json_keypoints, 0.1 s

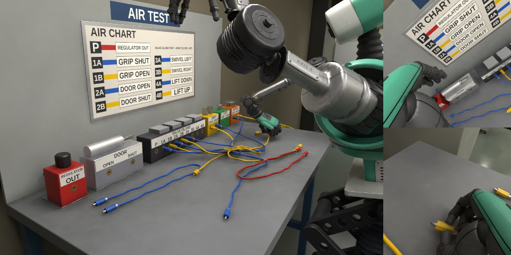R 437 -371 12, 6 -42 -90, -99 -13 -1, 1, tips 18 34 106, 18 57 108, 7 43 69, -10 40 61, -20 39 55. L 470 239 487, 0 0 -100, -100 0 0, 96, tips 15 12 123, 21 -106 124, 4 -106 125, -13 -107 122, -28 -104 102. Base. Camera 35 911 404, 54 -80 -27, -83 -56 0
{"right": {"points": [429.6, -320.2, 120.3, 447.8, -369.4, 11.9, 427.0, -372.1, 11.6], "thumb": [18.1, 34.1, 106.3], "index": [18.5, 56.7, 107.8], "middle": [6.7, 43.4, 69.3], "ring": [-9.6, 40.0, 61.1], "little": [-20.5, 39.2, 55.0]}, "left": {"points": [470.4, 238.9, 607.1, 412.0, 239.0, 487.3, 528.0, 238.9, 486.9], "thumb": [15.1, 12.0, 123.1], "index": [21.1, -105.7, 124.2], "middle": [4.0, -106.2, 125.3], "ring": [-12.6, -106.9, 121.5], "little": [-28.1, -104.4, 102.2]}, "base": [0.0, 0.0, 0.000]}

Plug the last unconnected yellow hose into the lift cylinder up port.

{"right": {"points": [429.9, -320.2, 139.9, 447.6, -369.5, 31.5, 427.7, -372.0, 31.3], "thumb": [21.0, 57.6, 91.6], "index": [23.6, 34.8, 92.1], "middle": [6.7, 43.4, 66.3], "ring": [-9.6, 40.0, 58.1], "little": [-20.5, 39.2, 53.0]}, "left": {"points": [470.2, 239.0, 607.2, 411.9, 239.0, 487.3, 527.9, 239.0, 487.0]}, "base": [0.1, 0.0, 0.000]}
